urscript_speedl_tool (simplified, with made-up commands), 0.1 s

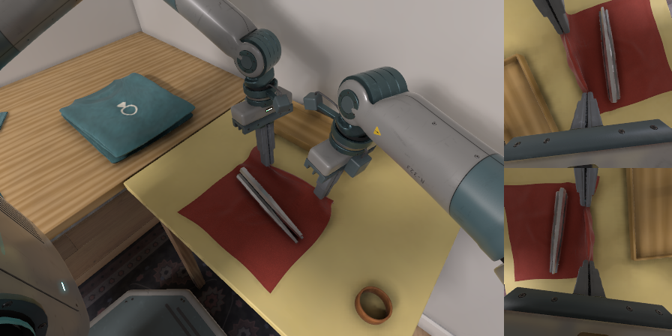R 137 484 352, -8 99 12, 82 0 57, 2. L 25 505 465, 8 99 -11, -82 1 -57, 2. Base. Camera 1343, -2 76 65, 100 3 0

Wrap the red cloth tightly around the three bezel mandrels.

right: speedl(in_tool([0.014, -0.115, -0.085, 0.00, 0.00, 0.00]), a=5)
right: rq_move(255)
left: speedl(in_tool([0.005, 0.066, -0.055, 0.00, 0.00, 0.00]), a=5)
left: rq_move(251)
set_base([0.000, 0.000, 0.00])
